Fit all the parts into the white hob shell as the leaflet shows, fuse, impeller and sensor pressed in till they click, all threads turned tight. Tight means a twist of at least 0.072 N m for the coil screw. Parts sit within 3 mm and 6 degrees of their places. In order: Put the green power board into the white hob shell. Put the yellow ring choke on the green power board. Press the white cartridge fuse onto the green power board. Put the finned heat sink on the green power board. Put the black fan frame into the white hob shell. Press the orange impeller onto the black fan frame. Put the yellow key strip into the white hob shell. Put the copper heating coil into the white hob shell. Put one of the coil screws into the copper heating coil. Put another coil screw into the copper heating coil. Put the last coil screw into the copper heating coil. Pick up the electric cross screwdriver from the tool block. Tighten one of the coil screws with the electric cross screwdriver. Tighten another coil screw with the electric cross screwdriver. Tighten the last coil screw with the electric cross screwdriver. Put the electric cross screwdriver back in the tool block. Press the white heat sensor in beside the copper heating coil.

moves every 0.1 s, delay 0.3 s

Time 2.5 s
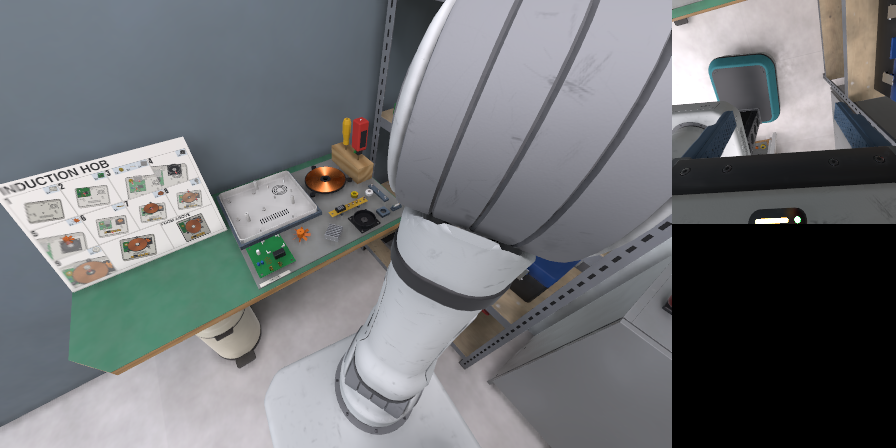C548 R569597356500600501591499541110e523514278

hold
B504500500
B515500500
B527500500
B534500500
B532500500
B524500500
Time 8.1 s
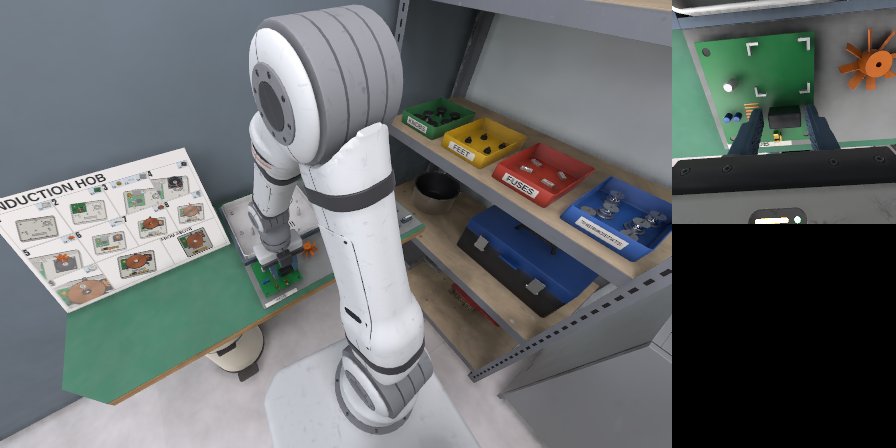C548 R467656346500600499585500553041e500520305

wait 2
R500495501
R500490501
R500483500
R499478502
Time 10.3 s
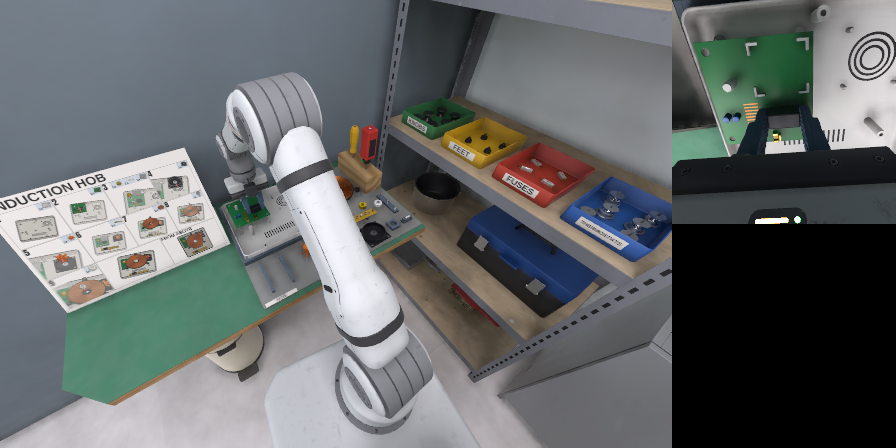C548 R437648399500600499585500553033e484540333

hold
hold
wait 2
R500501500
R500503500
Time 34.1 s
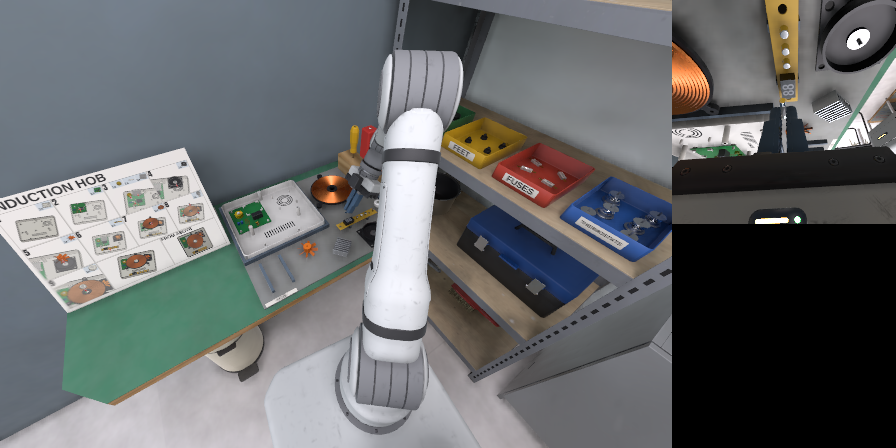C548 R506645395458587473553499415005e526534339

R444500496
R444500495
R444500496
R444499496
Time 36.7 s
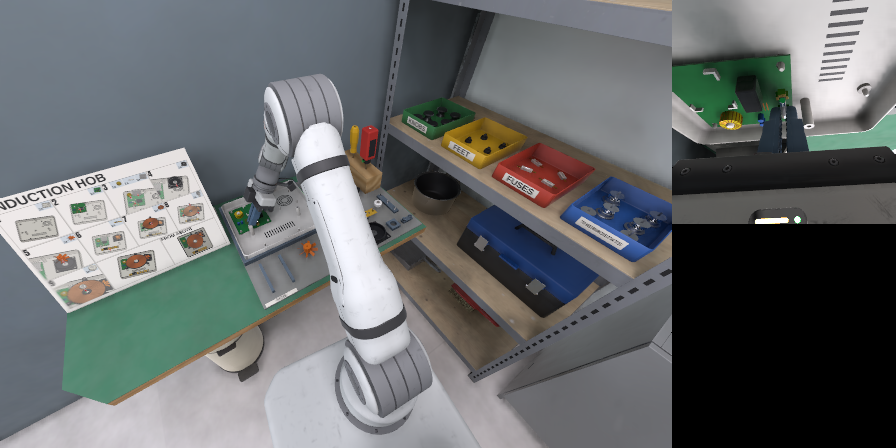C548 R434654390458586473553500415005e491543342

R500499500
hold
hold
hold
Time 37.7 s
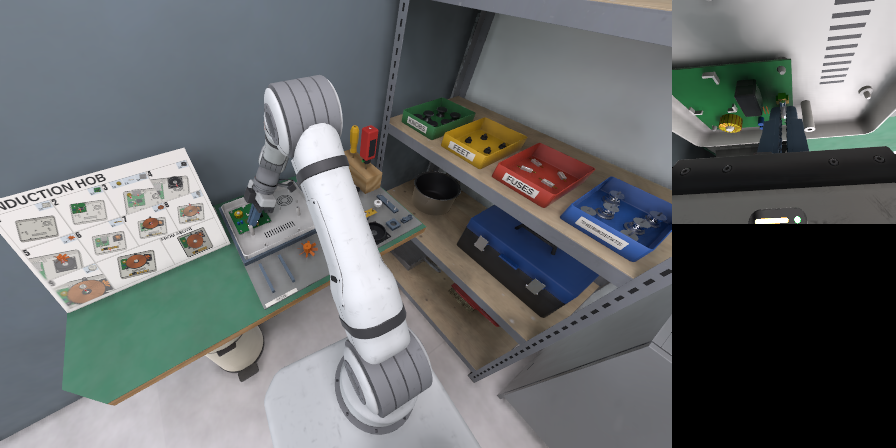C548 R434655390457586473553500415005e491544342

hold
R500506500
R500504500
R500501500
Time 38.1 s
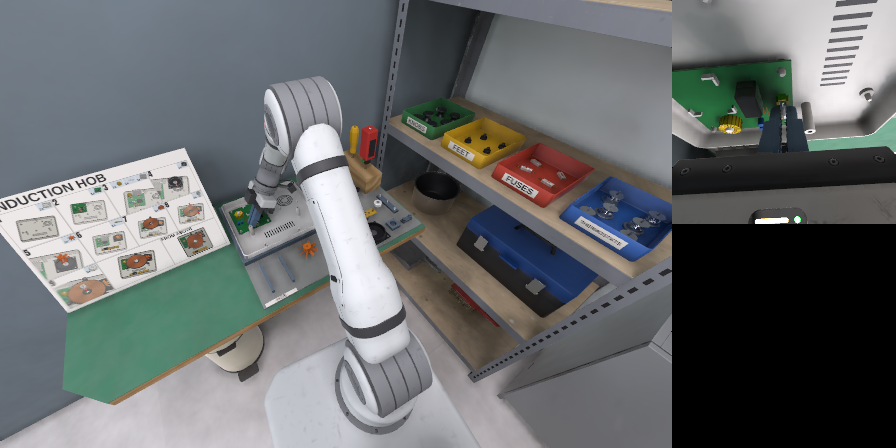C548 R434655390457586473553500415005e491544343

R500500500
R500498500
hold
hold
hold
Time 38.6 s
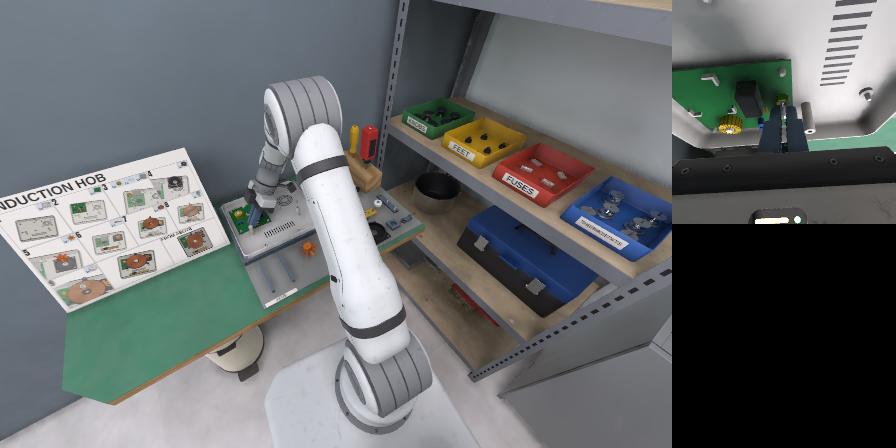C548 R434655390457586473553500415005e491544342

R500500500501500500500
R500502500501500500510
R500501500500500500508
hold
hold
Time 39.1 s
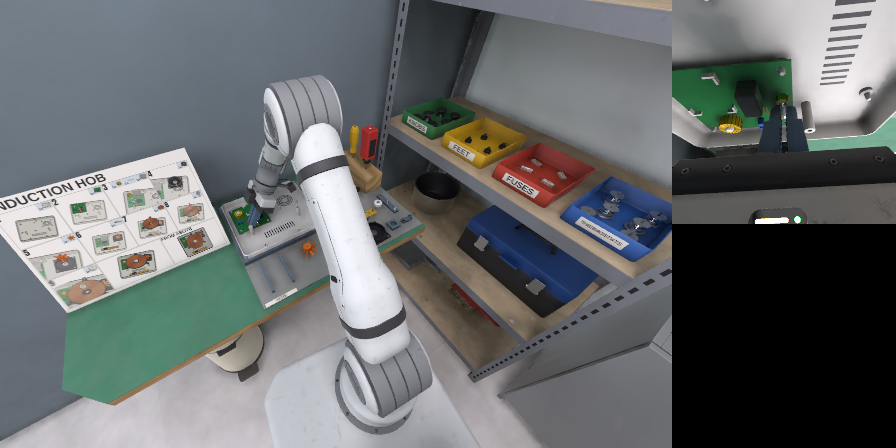C548 R434655390457587474553500415005e491544342

hold
R500495500
R500490500
R500485500
R500484500
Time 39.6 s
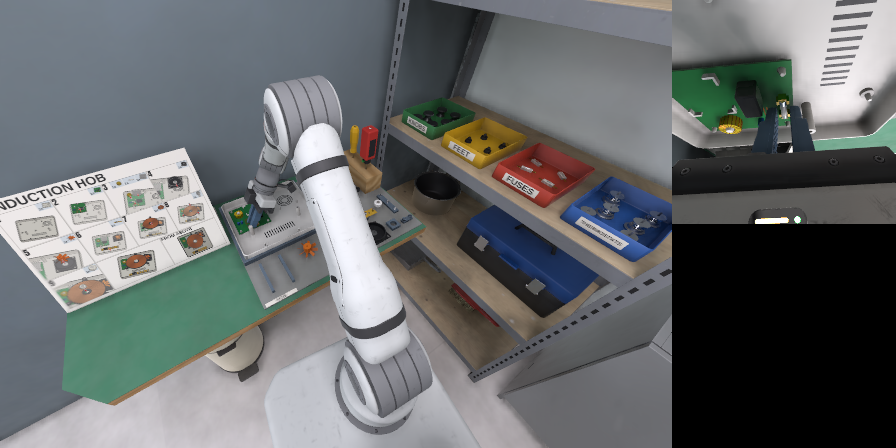C548 R434655390458587473553500415013e491544342

R500489500
hold
hold
hold
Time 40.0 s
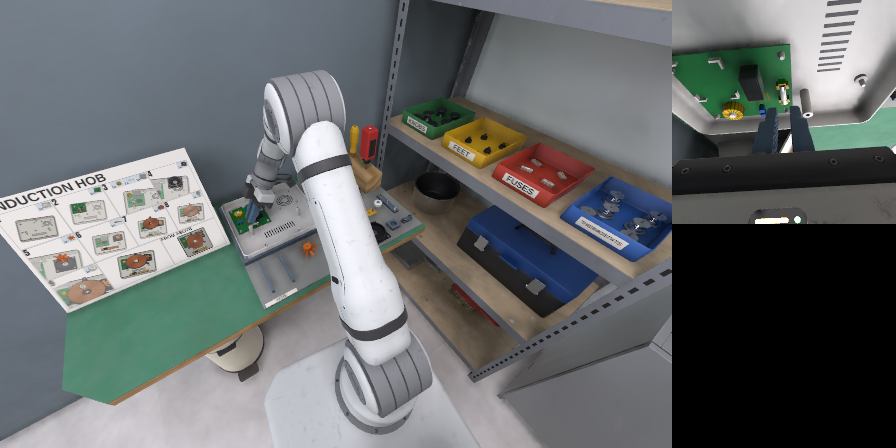C548 R434649390457587474553500415013e492541340

R508493497
R516488494501498500540
R520488493502491499540
R520494492502485497540
R520498493502482496540
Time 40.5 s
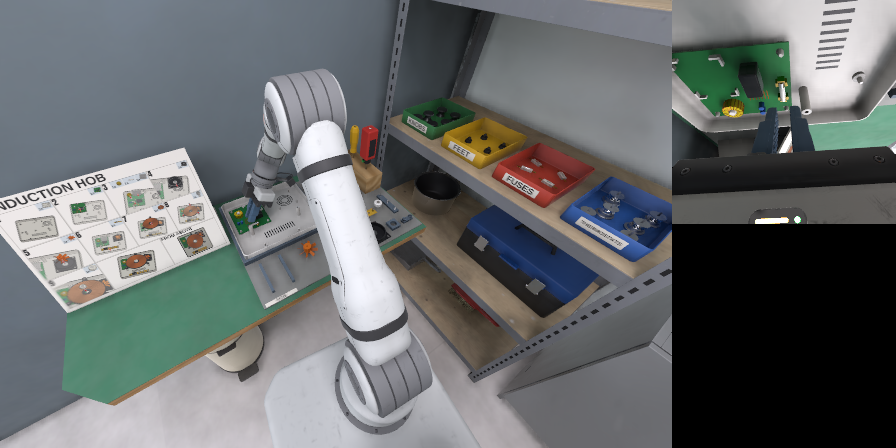C548 R435648389458587473553500415013e493540339

R521499493502481496535
R521499493503481497500
R521500493503481497500
R522500493503480497500
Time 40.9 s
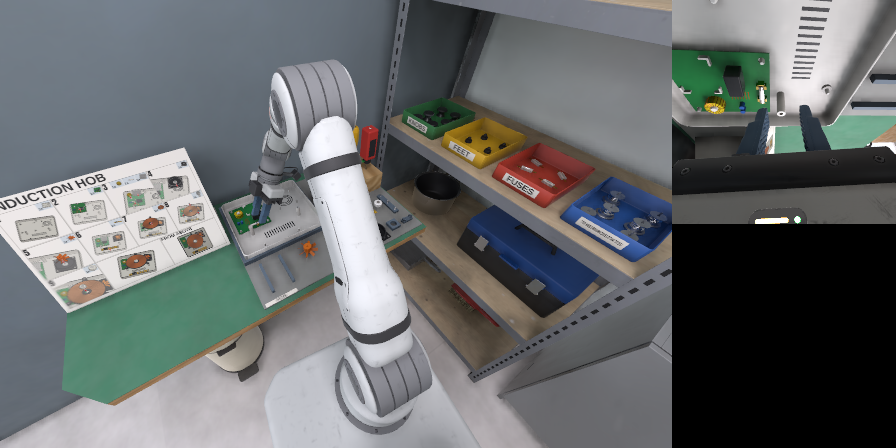C548 R443645386465589469567500426038e496537336

R521501493504480498500
R521501493504481498500
R521500493504481498500
R521500494504481498500
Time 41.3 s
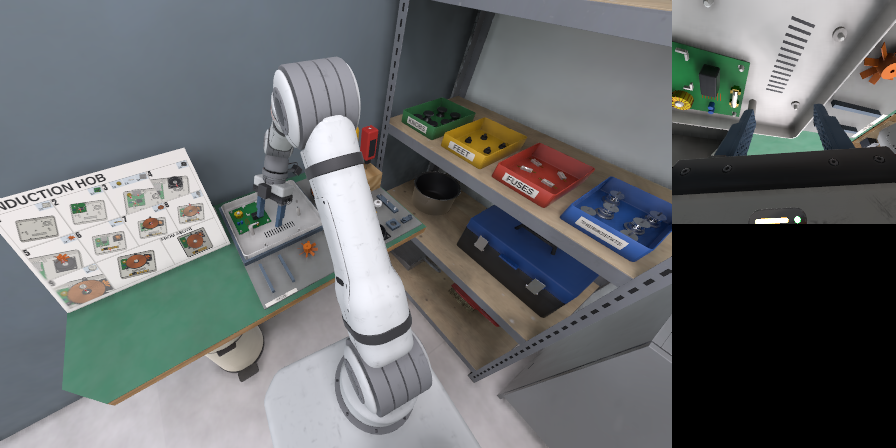C548 R452645384479591465585500448064e496536335

R521500494504481499500
R521500494504481499500
R521500495504481499500
R520500495504481499500
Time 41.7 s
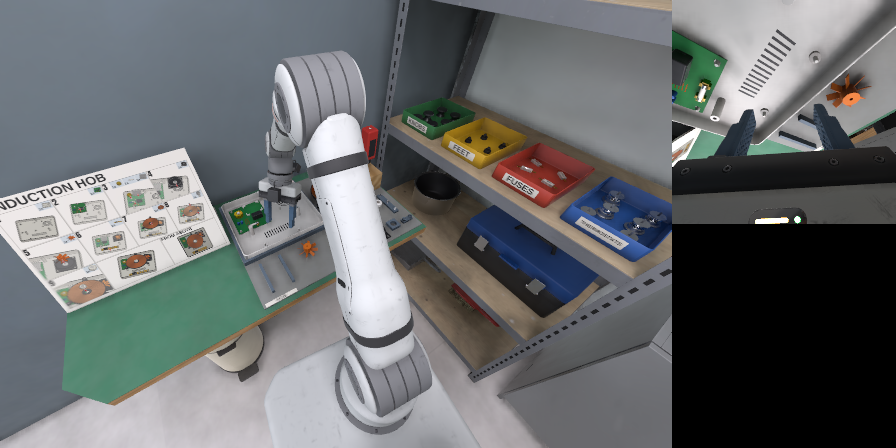C548 R461645381490594467596500473064e498534333

R520500494505481500500
R520500494505481500500
R520500494504481500500
R520500495504481501500
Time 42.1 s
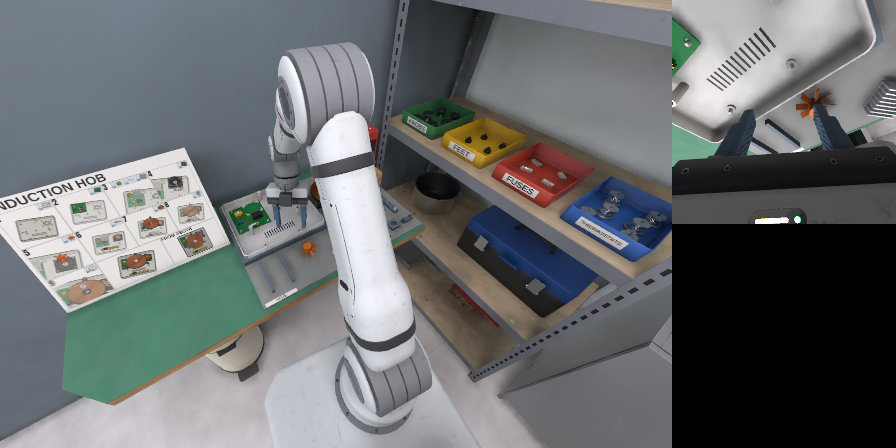C548 R470645379500596471600500501064e500531329

R520500495504481502500
R520500495504481502500
R519500495504481501500
R519500495504481502500
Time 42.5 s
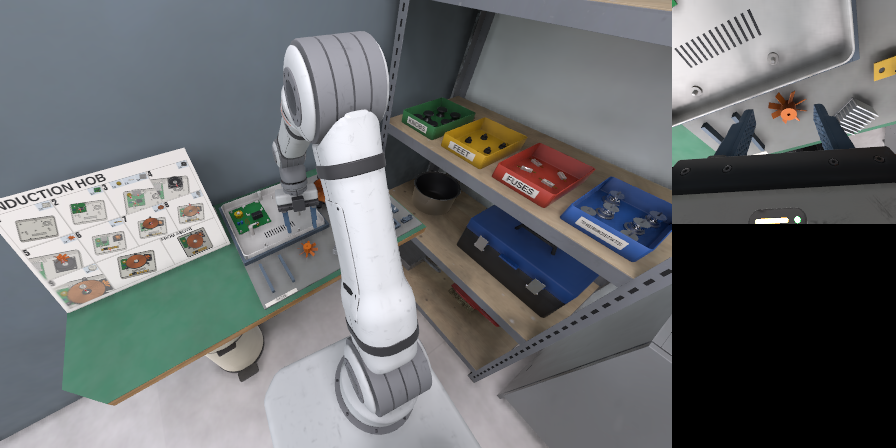C548 R478645376506598479596500529064e503527324

R519500494504481502500
R519500495503481502500
R518499495503481503500
R518500495503481503500
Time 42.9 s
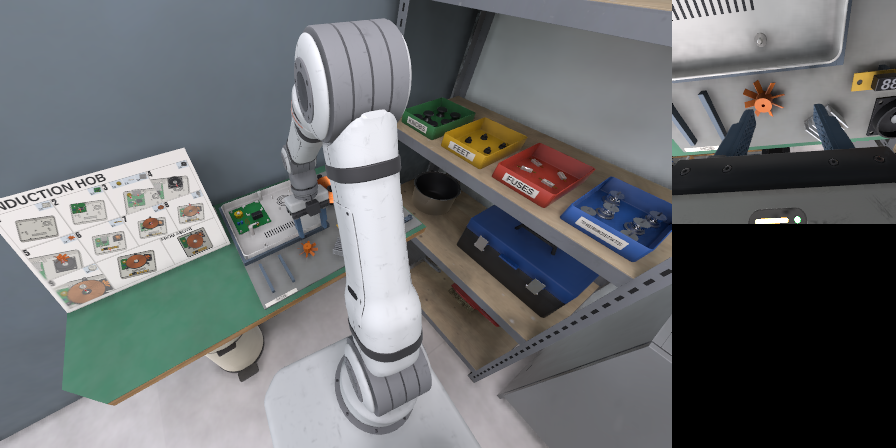C548 R486645374508599487584500554064e507524319

R519500494503481503500
R518500494503481504500
R518500494502481504500
R517500494502482504500
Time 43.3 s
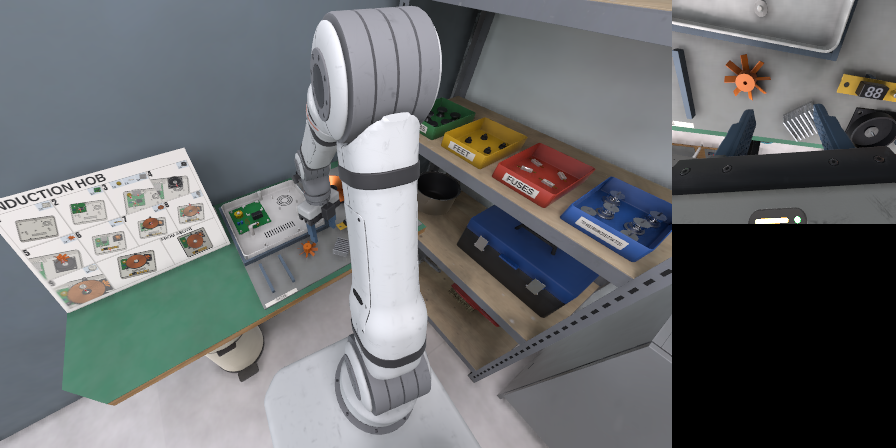C548 R494645372507600494566500575064e511521313

R515500495502483503500
R512503496501487502500
R508506497500492501500
R504506498
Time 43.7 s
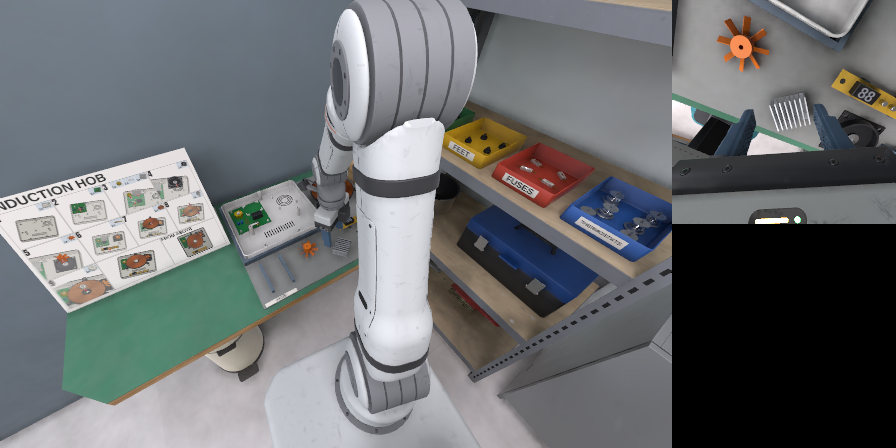C548 R502646370502600499543500590064e515519308

hold
hold
hold
R501508502
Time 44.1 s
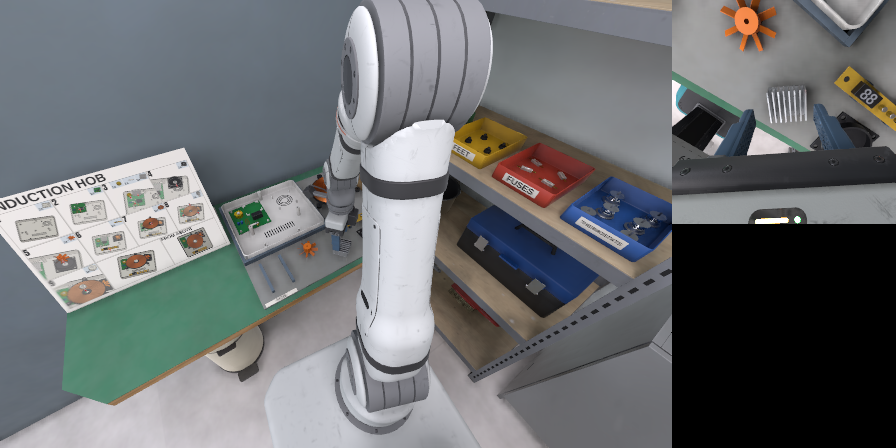C548 R505647368500600500531500595064e517519308

R502515503500500501500
R502517503
R501514501
R500512500
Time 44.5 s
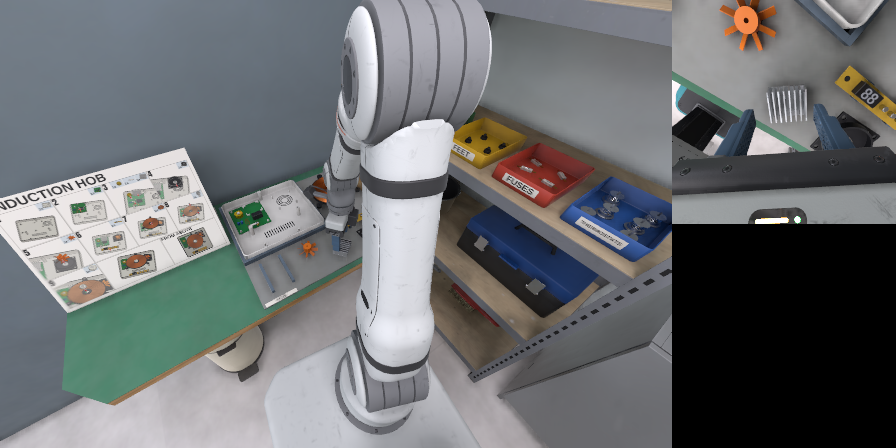C548 R506648369500600500531500595064e517519309

R500510500
R500506500
hold
hold
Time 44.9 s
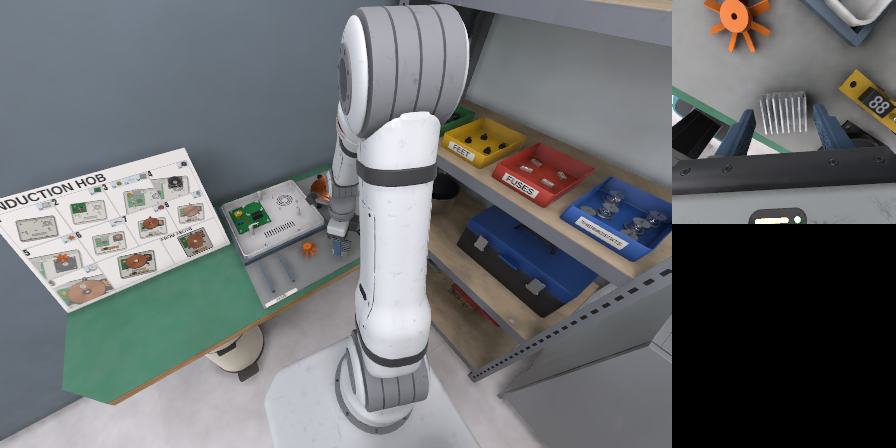C548 R506655369500600500531500595064e516521315

R500500500500500500474
hold
hold
hold
hold
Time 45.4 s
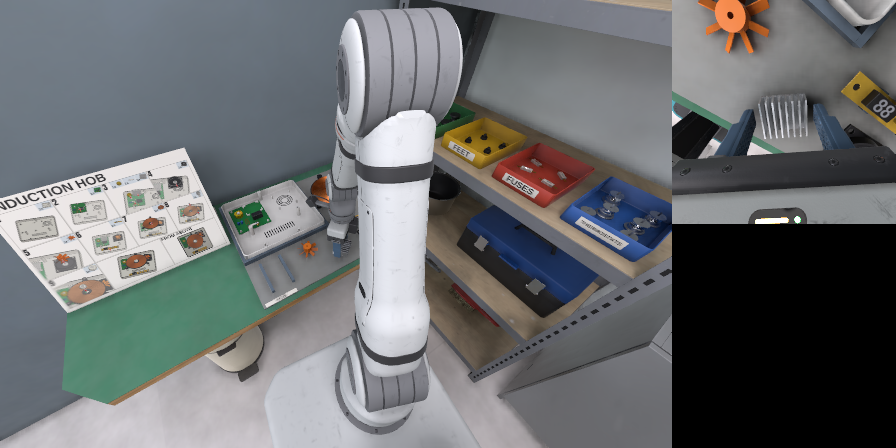C548 R506657369500600500531500595064e516522316

hold
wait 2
R500495500
R500490500
R500483500
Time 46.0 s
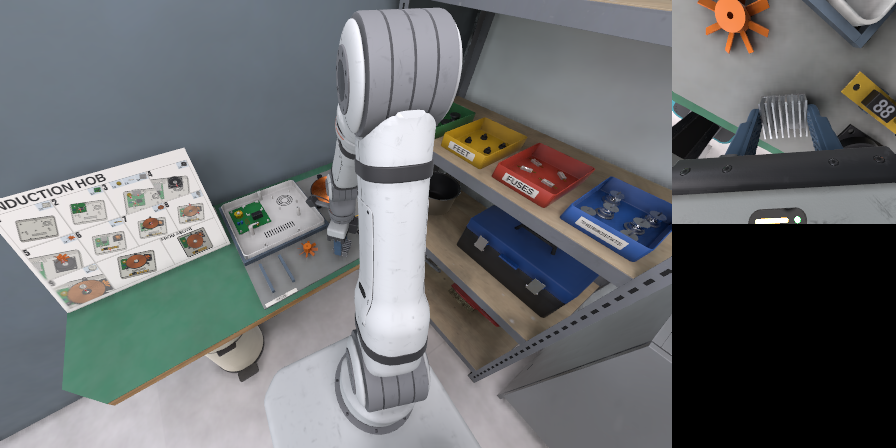C548 R506657369500600500531500595049e516522316

R498477501
R487472507500501500500
R473472515500504500500
R461482521500508500500
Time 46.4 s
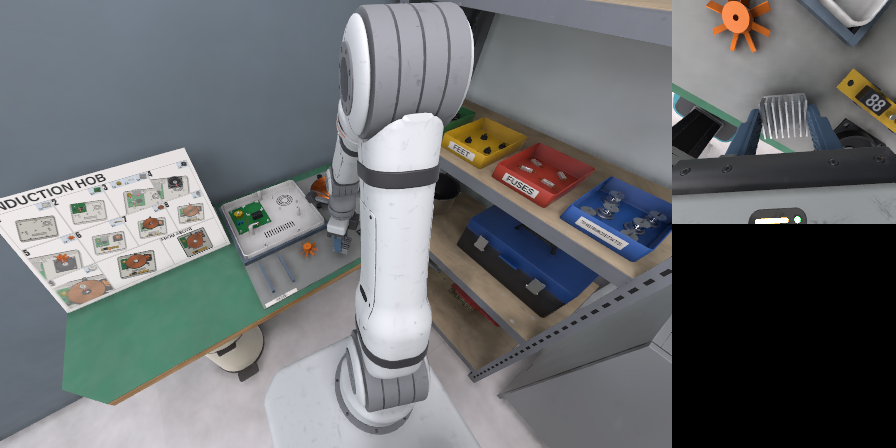C548 R506650370500600500531500595049e517520311

R455492525500511500500
R452498527500513500500
R452500527500514500500
R452500527500514500500
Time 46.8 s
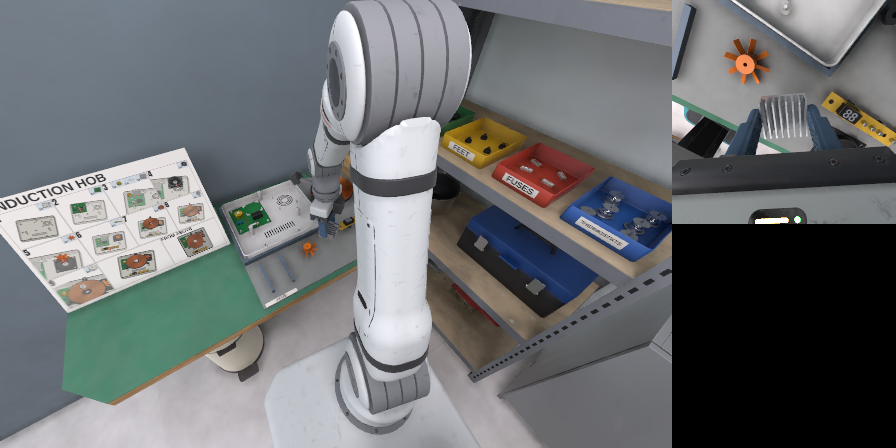C548 R494642376500600500538500592049e514519310

R452500527501514501500
R452500527501513501500
R452500526501513501500
R451500527500514500500
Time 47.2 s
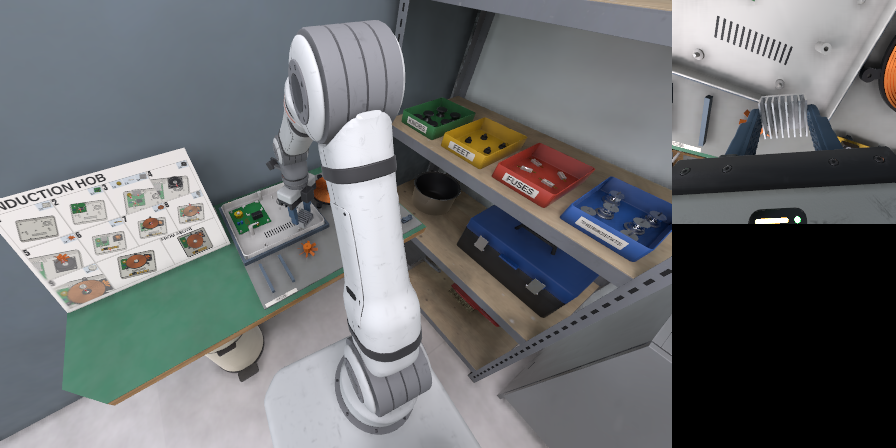C548 R473642387501600500556500583049e505525319

R451500527500514500500
R452500527500513500500
R453500526501513501500
R456503524501512501500
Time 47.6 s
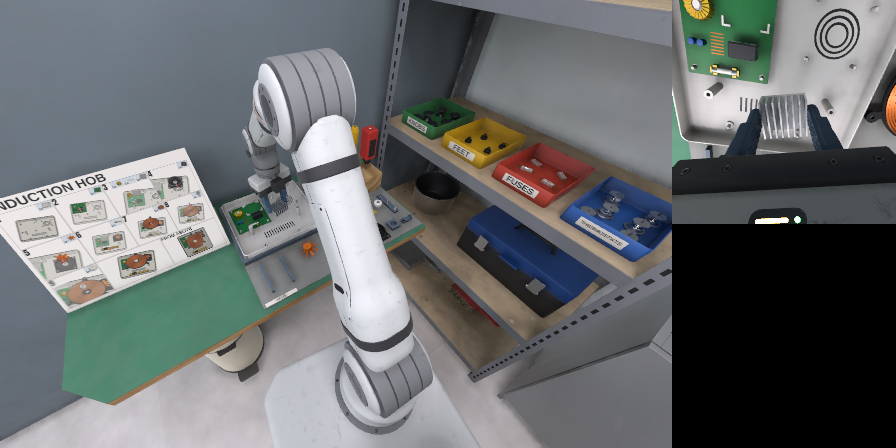C548 R453642398500600500571500570049e494533329

R462506521501511501500
R476512514500507500500
R490516506
R498512501
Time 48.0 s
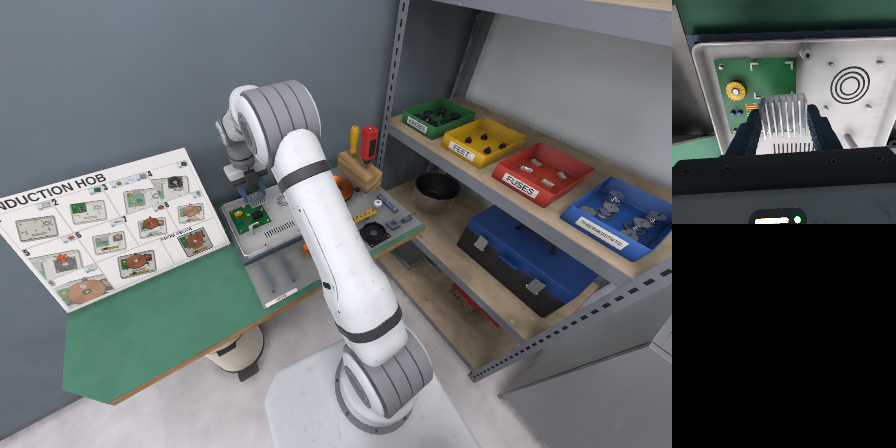C548 R434643409500600500583500556049e483544338

hold
R500500500
hold
R500501500
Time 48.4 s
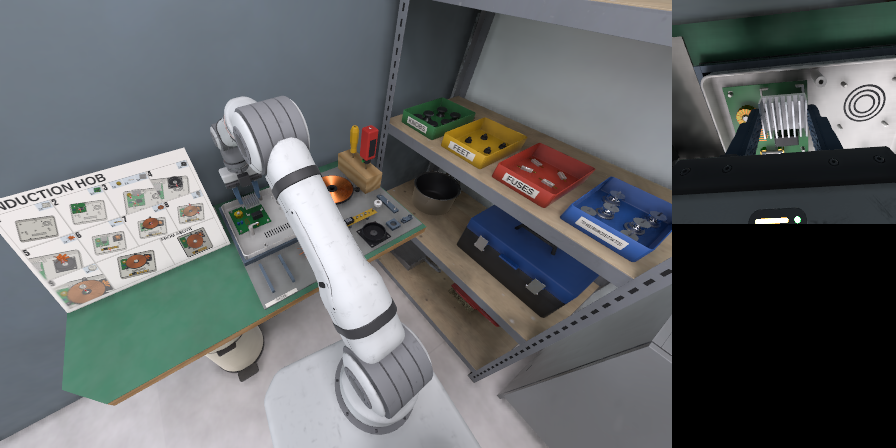C548 R429648411500600500585500552049e478551342

R499503499495500502500
R499506498490500503500
R500509499491499502500
R500508500495500501500
R500506500498500501500
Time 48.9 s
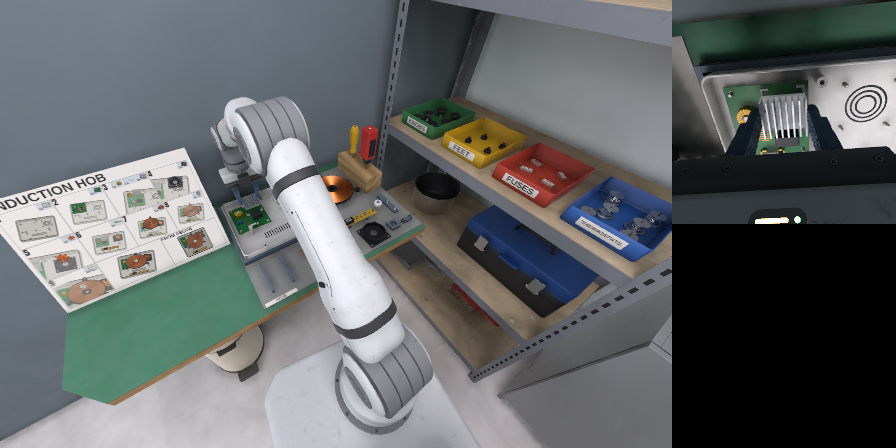C548 R429649411499600498585502552049e478552343

R500504500
R501502501
R501501502501500499500
R501501502505500499500
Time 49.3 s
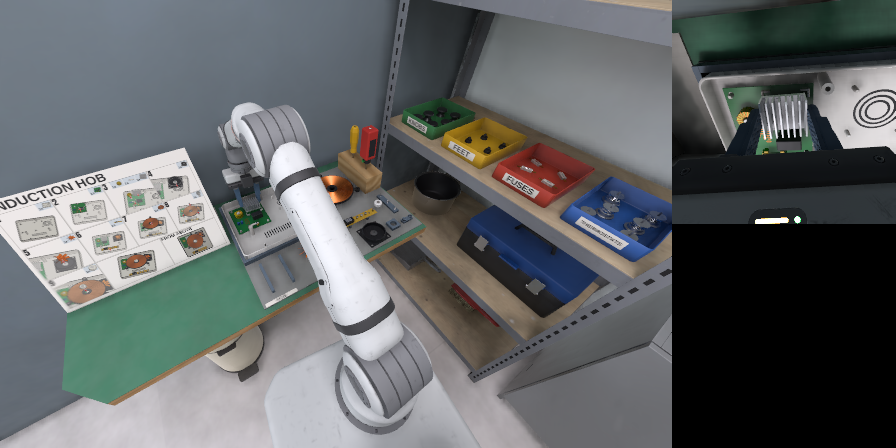C548 R429652411497599489585509552049e478556347

R499503500510500498500
R499503498509500498500
R499503498506500499500
hold
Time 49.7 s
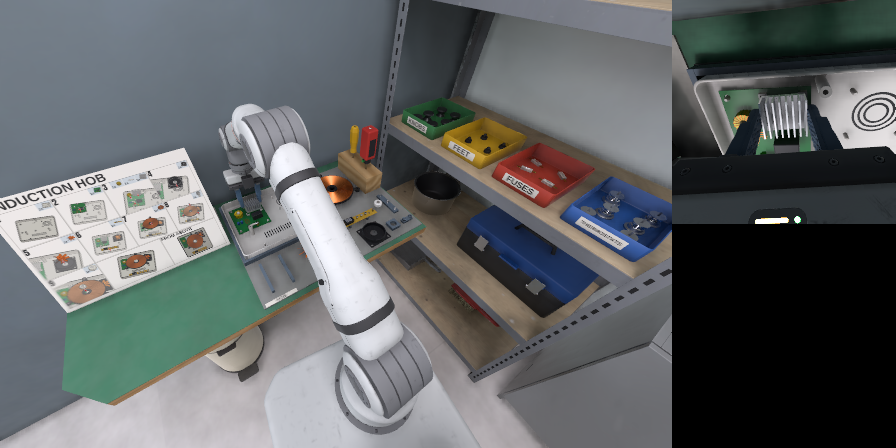C548 R429653412497600491585507552049e478556346

hold
R500501500
hold
R500501500500500500510
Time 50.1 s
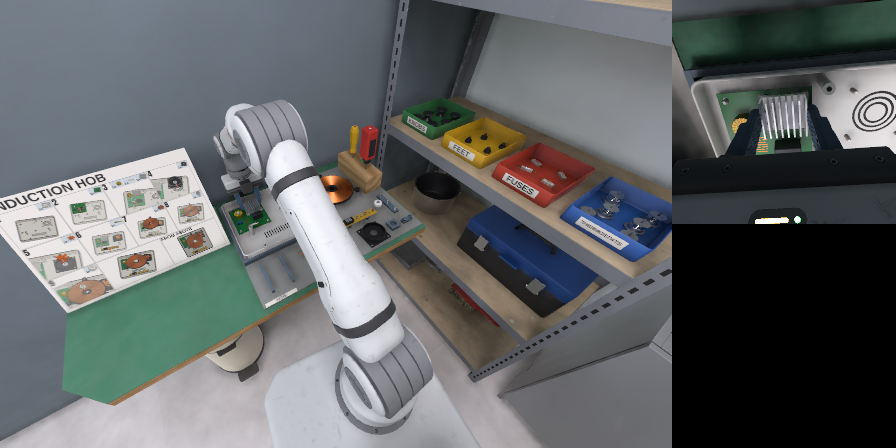C548 R429654411499600501585501553049e477553343

R500501500500500499507
hold
hold
hold
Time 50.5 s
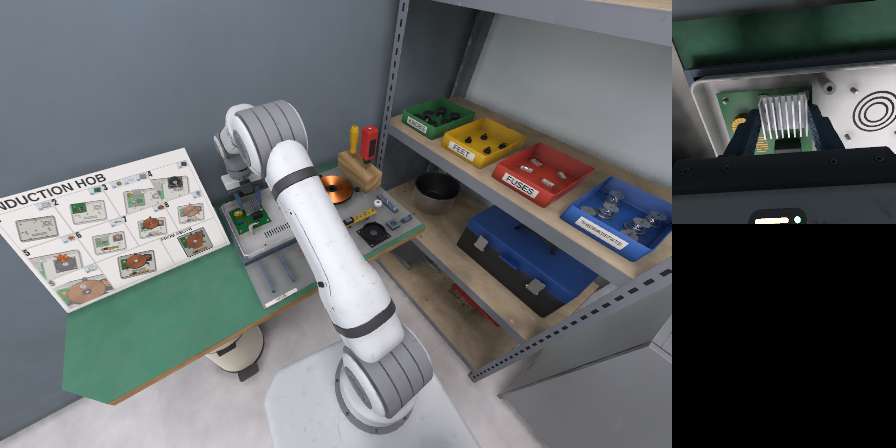C548 R429654411499600500585501553056e477553343

R500497500
R500493500
R500489500
R501488500
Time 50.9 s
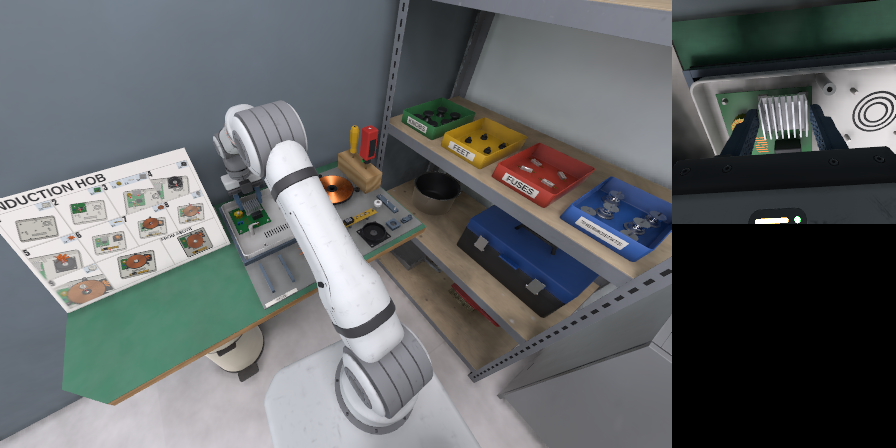C548 R429654411500600500585500553056e477553343

R500492500
R500497500
hold
hold
